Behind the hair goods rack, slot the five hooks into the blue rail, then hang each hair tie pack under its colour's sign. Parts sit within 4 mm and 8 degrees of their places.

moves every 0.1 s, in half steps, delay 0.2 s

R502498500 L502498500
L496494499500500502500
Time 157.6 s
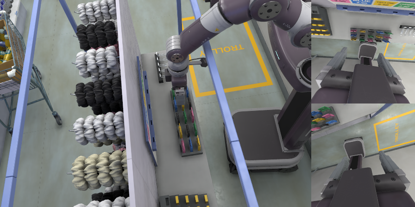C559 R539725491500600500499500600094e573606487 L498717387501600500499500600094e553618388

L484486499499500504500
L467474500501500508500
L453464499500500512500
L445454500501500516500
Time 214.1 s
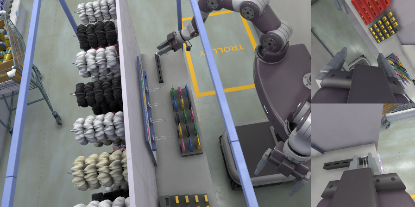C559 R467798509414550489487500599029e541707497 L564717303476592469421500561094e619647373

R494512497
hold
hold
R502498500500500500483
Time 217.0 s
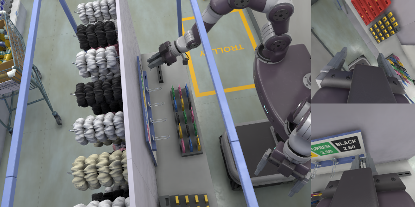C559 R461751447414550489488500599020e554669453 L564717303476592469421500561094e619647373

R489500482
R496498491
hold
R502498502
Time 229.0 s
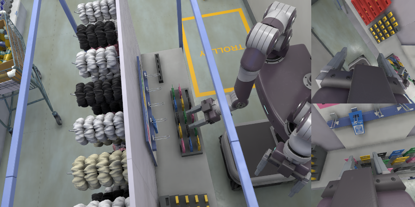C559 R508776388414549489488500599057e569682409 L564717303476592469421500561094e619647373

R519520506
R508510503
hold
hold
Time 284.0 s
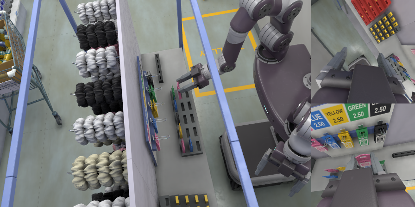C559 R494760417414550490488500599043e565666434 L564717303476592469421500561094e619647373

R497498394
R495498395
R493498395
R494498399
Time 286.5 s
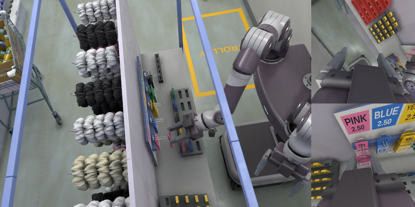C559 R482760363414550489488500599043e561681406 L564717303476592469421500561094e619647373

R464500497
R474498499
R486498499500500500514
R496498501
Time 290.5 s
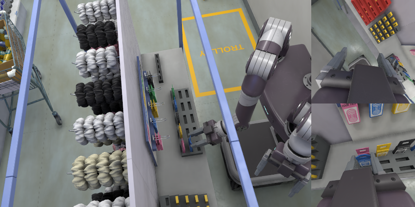C559 R505786369414550489488501599043e568693398 L564717303476592469421500561094e619647373

R495400505
R481408517
R464426530
R447454543
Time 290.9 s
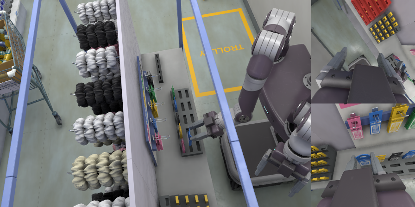C559 R503766371414550489487501599043e571677407 L564717303476592470421500561094e619647373

R438476552
R442490548
R455496536
R469498525
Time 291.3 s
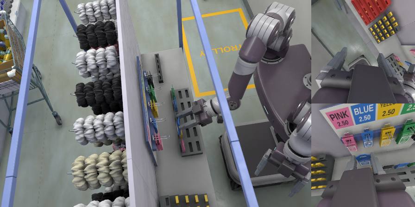C559 R491759380414550489487501599043e565673415 L564717303476592469421500561094e619647373

R481498517
hold
hold
hold
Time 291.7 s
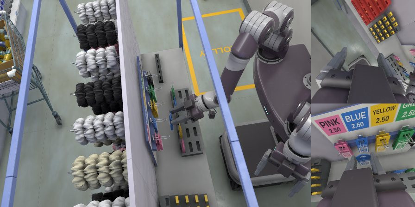C559 R486759384414550489488500599043e562673418 L564717303476592469421500561094e619647373

hold
hold
hold
R502498500
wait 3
R492500501
R482500499
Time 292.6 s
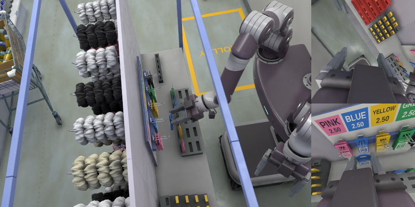C559 R486759384414550489488500599043e563673417 L564717303476592469421500561094e619647373

R476502498
R474502499
R468502498
R466504498
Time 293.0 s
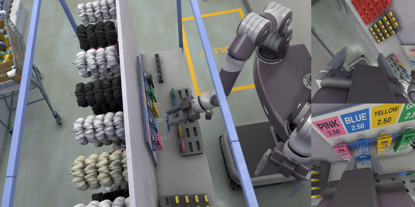C559 R481760383414550489488500599043e560675417 L564717303476592469421500561094e619647373

R464504497
R464500497
R474500497
R484498499500500500514
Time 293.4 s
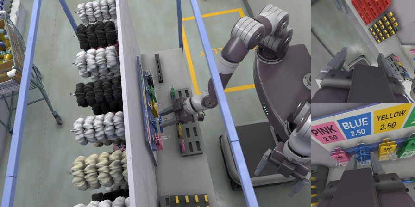C559 R472761382414550489488500599043e555678417 L564717303476592469421500561094e619647373

hold
hold
hold
hold
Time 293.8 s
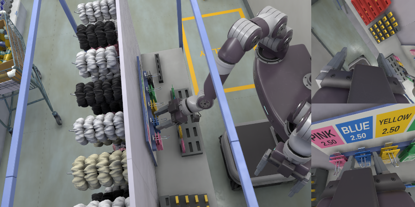C559 R470761382414550489488500599057e554679417 L564717303476592469421500561094e619647373

hold
R514500503
R531506506
R557516511
R577528514
R579546515
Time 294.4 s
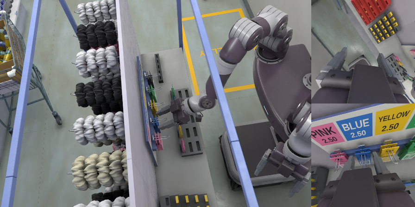C559 R475762382414550489488500599057e557678416 L564717303476592469421500561094e619647373

R570566515
R556568514
R543560512
R529544509
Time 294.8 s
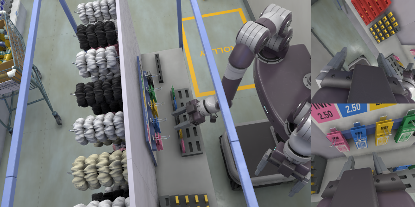C559 R491774385414550489488500599057e560683411 L564717303476592469421500561094e619647373

R517526505
R509512504
hold
hold
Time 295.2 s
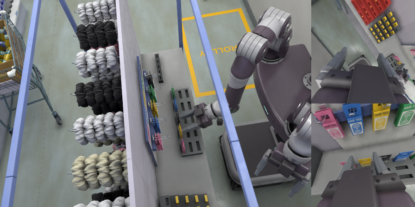C559 R497783386414550489488500599057e560688408 L564717303476592469421500561094e619647373

hold
R494510501
R490524500
R486536501
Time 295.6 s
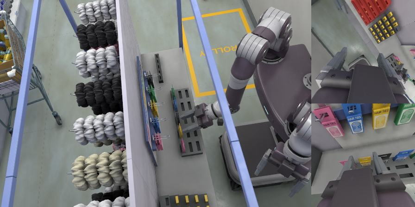C559 R496784386414550489488500599057e560689408 L564717303476592469421500561094e619647373

R484538501
R487530502
R496518501500498500486
hold
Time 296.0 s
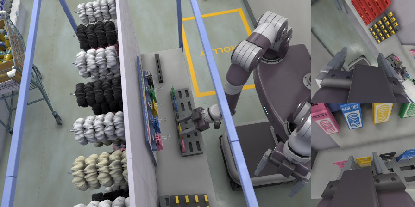C559 R493792386414550489488500599057e556696406 L564717303476592469421500561094e619647373

hold
R504498503
hold
R504500503
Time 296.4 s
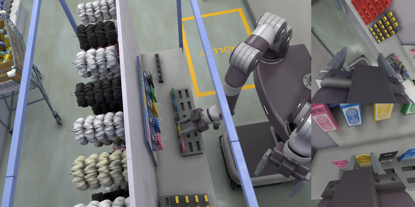C559 R493793386414550489487500599043e556697406 L564717303476592469421500561094e619647373

R504498503
R504486503
R502470500
R502448500
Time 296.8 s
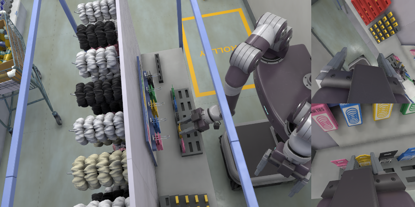C559 R493792386414550489487500599043e556696407 L564717303476592469421500561094e619647373

R502428502
R500410502
R499402504
R495408515
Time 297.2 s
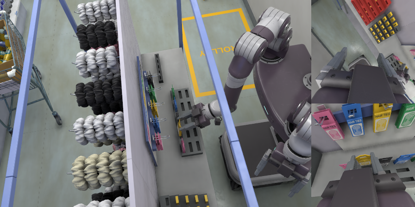C559 R494777386414550489487500599043e560684411 L564717303476592469421500561094e619647373

R486424530
R477450549
R470472564
R467488559
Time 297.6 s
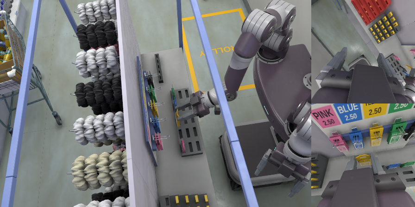C559 R491761392414550488487500599043e564671422 L564717303476592470421500561094e619647373

R469496547
R476498530
R485498517
R492498509
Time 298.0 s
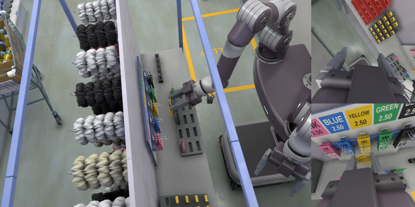C559 R484760403414550488487500599043e561670428 L564717303476592469421500561094e619647373

hold
hold
hold
R494498499
R486500497
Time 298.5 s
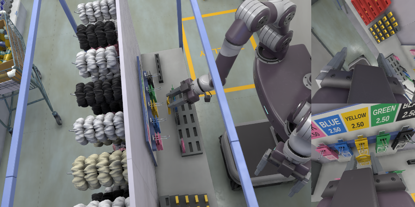C559 R483759404414550489487500599043e560670429 L564717303476592469421500561094e619647373

R482500499
R478500498
R476502498
R476506498
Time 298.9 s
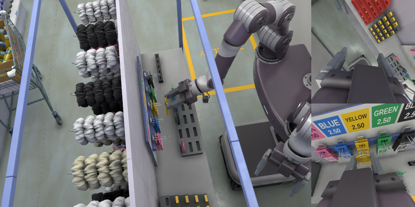C559 R480760403414550489487500599043e558671428 L564717303476592469421500561094e619647373

R474504497
R476502498
R482500501
R490500500500500502514
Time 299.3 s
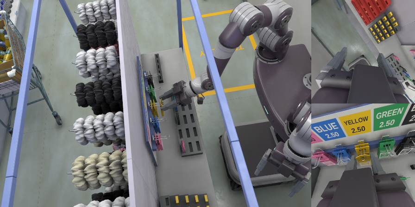C559 R474761402414550489487500599043e555674428 L564717303476592469421500561094e619647373

R496498499
R500498500500500500500
hold
hold
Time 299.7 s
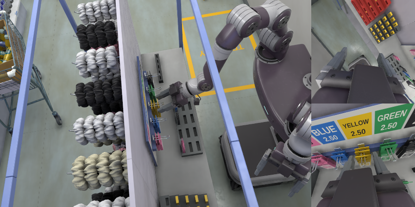C559 R471761402414549489487500599057e554674428 L564717303476592469421500561094e619647373

hold
hold
hold
R514502503
R528506505
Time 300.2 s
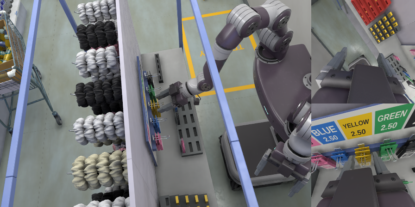C559 R471761402414550489487500599057e554674428 L564717303476592469421500561094e619647373

R547518509
R563534510
R567554510
R561568509
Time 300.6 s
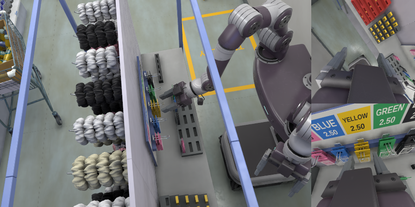C559 R479765403414550489487500599057e556675426 L564717303476592469421500561094e619647373

R550566507
R537554507
R526538505
R516522503
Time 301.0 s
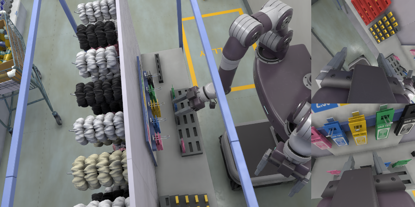C559 R491778404414549489487500599057e555684421 L564717303476592469421500561094e619647373

R508510501
hold
hold
hold
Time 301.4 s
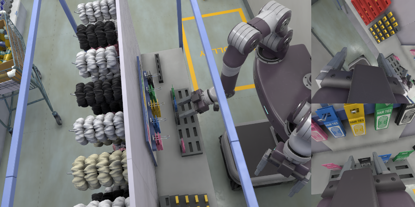C559 R494783405414550489487500599057e555686419 L564717303476592469421500561094e619647373

hold
R496512501
R490526500
R486534501
R486538501
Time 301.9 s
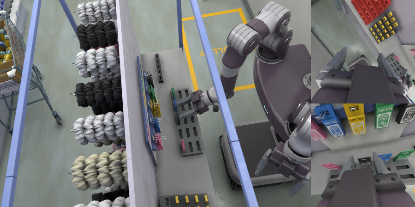C559 R493786404414550489487500599057e553689418 L564717303476592469421500561094e619647373

R490530500
R496518501500500500486
hold
R504500501
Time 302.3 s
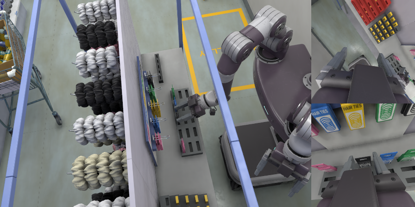C559 R490793404414550489487500599046e550696417 L564717303476592469421500561094e619647373

hold
hold
R504498503
R504496503
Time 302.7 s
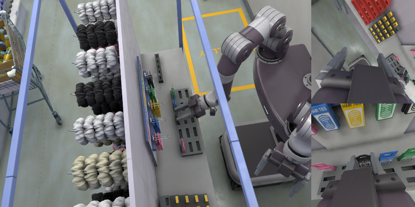C559 R491793404414550489487500599043e550696417 L564717303476592469421500561094e619647373

R504486501
R502468500
R502444502
R501424504
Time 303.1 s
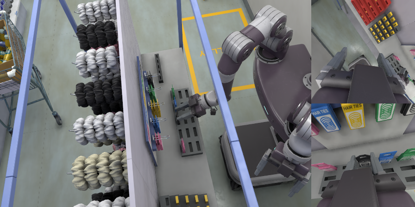C559 R491789404414550489487500599043e551693418 L564717303476592469421500561094e619647373

R498410510
R494404523
R487410546
R481426568
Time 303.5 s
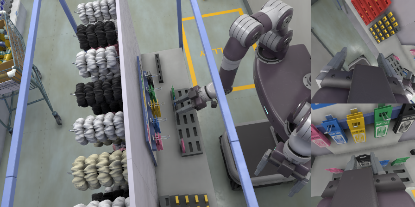C559 R491771407414550489487500599043e558676426 L564717303476592469421500561094e619647373

R478452585
R474474597
R474490597
R475496591
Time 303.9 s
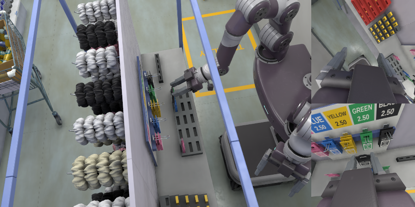C559 R486760424414550489487500599043e561667441 L564717303476592470421500561094e619647373

R474498575
R476498554
R480500533
R485500517
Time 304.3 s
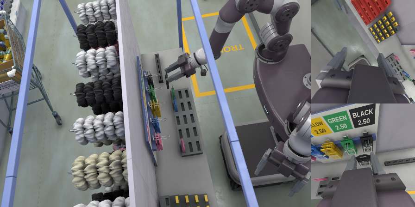C559 R481759441414550489487500599043e558667451 L564717303476592469421500561094e619647373

R492498509
hold
hold
hold
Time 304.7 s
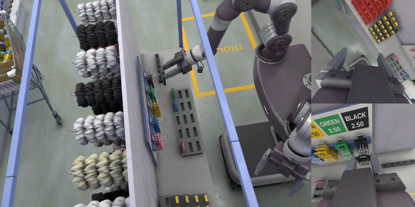C559 R478760443414550489487500599043e557668452 L564717303476592469421500561094e619647373

hold
hold
R500498498
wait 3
R492498499
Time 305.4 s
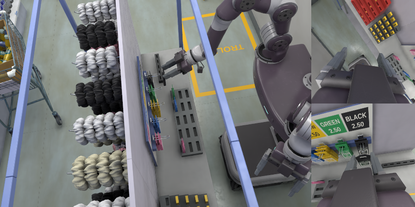C559 R478759443414550489487500599043e557668452 L564717303476592469421500561094e619647373

R484500499
R482500499
R480500498
R478502498
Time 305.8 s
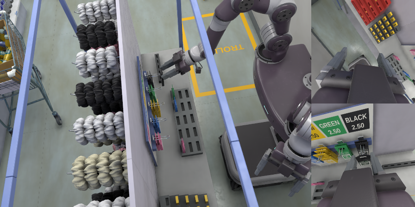C559 R475760443414550489487500599043e556669452 L564717303476592469421500561094e619647373

R476504498
R474504497
R474504495
R482502497
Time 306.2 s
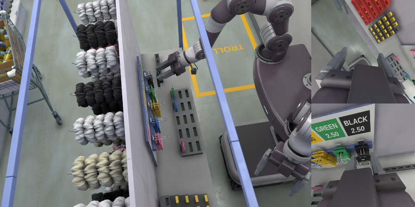C559 R469761442414550489487500599043e552671451 L564717303476592469421500561094e619647373

R490498500500500500514
R496498501
hold
hold
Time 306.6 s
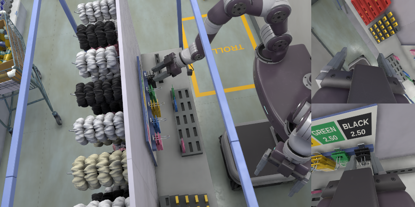C559 R466761442414550489487500599057e550672451 L564717303476592469421500561094e619647373

hold
hold
R514502501
R528506503
R548520505
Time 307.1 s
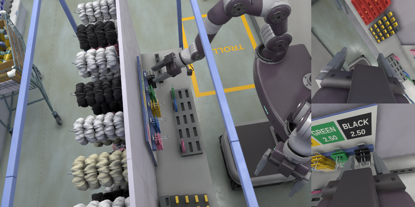C559 R467762442414550489487500599057e551672451 L564717303476592469421500561094e619647373

R566536504
R569554501
R562566497
R550564495
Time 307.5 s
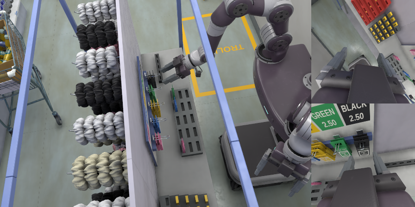C559 R480769442414550489487500599057e551675451 L564717303476592469421500561094e619647373

R538556495
R525538497
R516522499
R508510499
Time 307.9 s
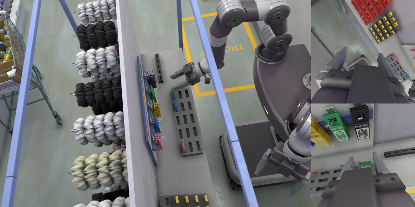C559 R488782441414550489487500599057e546684448 L564717303476592469421500561094e619647373

hold
hold
hold
R496510499
R492524501
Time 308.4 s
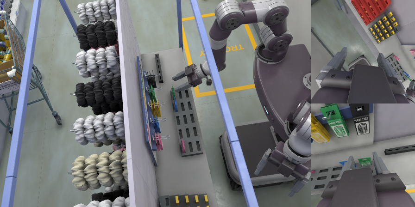C559 R489783441414550489487500599057e546686448 L564717303476592469421500561094e619647373

R488534500
R486538499
R490530500
R496518501500500500486
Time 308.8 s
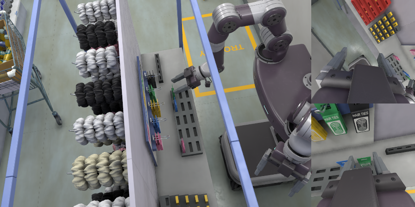C559 R487789441414550489487500599057e541693447 L564717303476592469421500561094e619647373

hold
R504500501
hold
R504498501
